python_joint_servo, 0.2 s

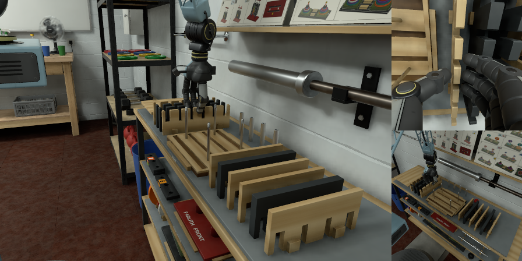R joints -4 46 11 109 -9 24 -64, 687 148 114, 2 10 -100, 11 99 10, 17, tips 0 -21 176, 30 19 178, 0 19 178, -30 19 178. Torso joints 586. Camera 180 -798 389, 44 83 -33, 89 -47 1
arm.servo_j([-0.069, 0.796, 0.194, 1.896, -0.151, 0.422, -1.122])
arm.gripper.move(0.017)
arm.move_thumb(0.000, -0.021, 0.176)
arm.move_index(0.030, 0.019, 0.178)
arm.move_middle(0.000, 0.019, 0.178)
arm.move_ring(-0.030, 0.019, 0.178)
torso.move(0.586)

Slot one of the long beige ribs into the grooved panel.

arm.servo_j([-0.066, 0.797, 0.196, 1.894, -0.150, 0.424, -1.123])
arm.move_thumb(0.000, -0.020, 0.176)
arm.move_index(0.030, 0.018, 0.178)
arm.move_middle(0.000, 0.018, 0.178)
arm.move_ring(-0.030, 0.018, 0.178)
